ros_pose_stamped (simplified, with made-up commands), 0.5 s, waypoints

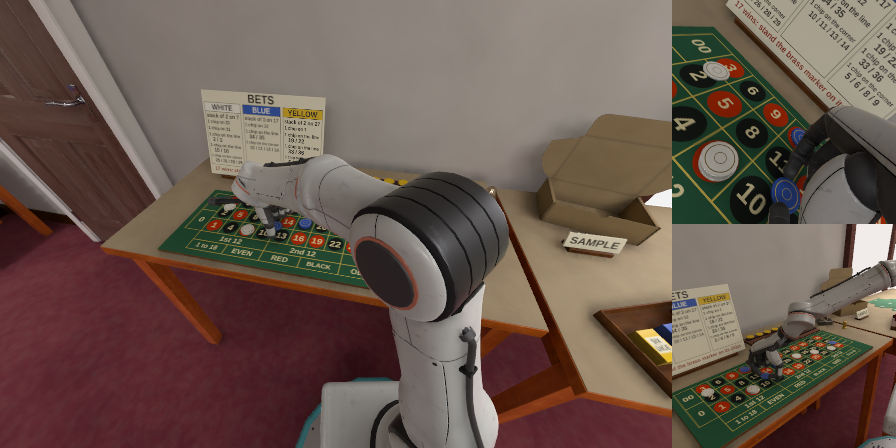R 598 348 12, 0 0 -100, 100 4 0, 19, tips 23 37 155, 24 93 157, 9 63 93, -14 59 83, -31 58 75. Base. Camera 24 157 565, 73 -1 -69, -2 -100 0
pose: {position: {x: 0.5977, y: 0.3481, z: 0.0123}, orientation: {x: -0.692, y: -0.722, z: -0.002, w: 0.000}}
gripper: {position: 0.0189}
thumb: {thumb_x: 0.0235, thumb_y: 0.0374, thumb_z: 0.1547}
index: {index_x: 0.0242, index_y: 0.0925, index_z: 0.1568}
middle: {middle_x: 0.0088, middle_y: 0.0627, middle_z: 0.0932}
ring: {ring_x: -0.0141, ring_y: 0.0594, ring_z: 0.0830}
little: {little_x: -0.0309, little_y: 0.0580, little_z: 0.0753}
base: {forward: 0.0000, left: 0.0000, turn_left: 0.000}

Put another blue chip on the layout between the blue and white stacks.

pose: {position: {x: 0.5975, y: 0.3480, z: 0.0106}, orientation: {x: -0.691, y: -0.723, z: -0.003, w: 0.001}}
gripper: {position: 0.0039}
thumb: {thumb_x: 0.0231, thumb_y: 0.0396, thumb_z: 0.1537}
index: {index_x: 0.0255, index_y: 0.0890, index_z: 0.1554}
middle: {middle_x: 0.0088, middle_y: 0.0627, middle_z: 0.0962}
ring: {ring_x: -0.0141, ring_y: 0.0594, ring_z: 0.0848}
little: {little_x: -0.0300, little_y: 0.0572, little_z: 0.0771}
base: {forward: -0.0001, left: -0.0001, turn_left: 0.000}
